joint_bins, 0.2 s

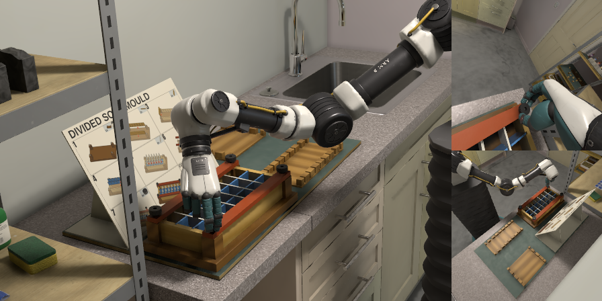R joints 44 27 69 53 -95 -56, 572 -359 111, 0 -1 -100, 58 81 -1, 18, tips 15 30 124, 24 63 125, 7 63 124, -10 40 61, -21 39 56. Torso joints 451. Base. Camera 1407 628 815, -62 -68 -39, -73 69 -6

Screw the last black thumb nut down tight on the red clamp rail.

100 126 170 95 157 211 7 128 128 128 128 128 128 128 128 128 128 128 127 129 129 128 128 128 128 128
